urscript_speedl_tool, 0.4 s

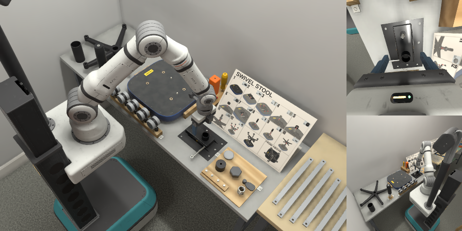R 136 1187 865, -1 100 0, 74 1 67, 88. Base. Camera 1965, 0 79 62, 100 0 0

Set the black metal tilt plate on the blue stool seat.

speedl(in_tool([0.000, 0.006, 0.036, 0.01, 0.01, -0.08]), a=5)
rq_move(51)
set_base([0.000, 0.000, 0.000])
